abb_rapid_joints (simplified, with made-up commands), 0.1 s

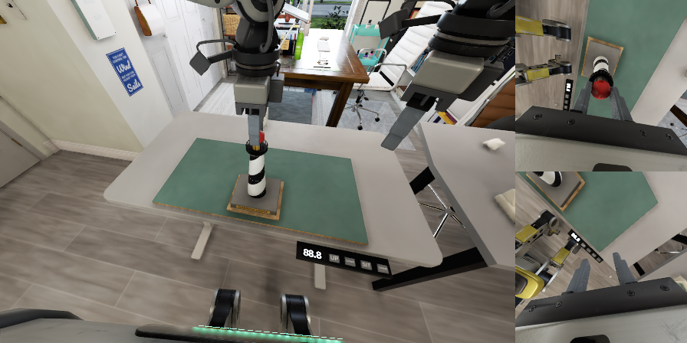R joints 125 53 -102 114 -65 96 7, 371 -211 291, 1 0 -100, 80 -61 0, 43. L joints 127 15 -115 95 -55 75 152, 413 28 250, 0 0 -100, 100 -9 0, 33. Torso joints 333. Base. Head 4 49. Camera 118 5 469, 65 4 -75, 7 -100 0
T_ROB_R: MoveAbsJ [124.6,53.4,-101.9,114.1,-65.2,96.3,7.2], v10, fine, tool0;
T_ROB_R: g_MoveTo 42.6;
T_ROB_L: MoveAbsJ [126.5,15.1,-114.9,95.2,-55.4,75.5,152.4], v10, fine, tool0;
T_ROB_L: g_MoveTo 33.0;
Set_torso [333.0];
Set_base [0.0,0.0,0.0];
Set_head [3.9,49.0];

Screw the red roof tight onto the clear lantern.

T_ROB_R: MoveAbsJ [124.6,53.4,-101.9,114.2,-65.2,96.3,7.3], v10, fine, tool0;
T_ROB_L: MoveAbsJ [123.0,16.6,-110.4,95.5,-59.1,78.5,127.5], v200, fine, tool0;
T_ROB_L: g_MoveTo 25.2;
Set_base [-0.1,0.0,0.0];
Set_head [4.0,48.9];
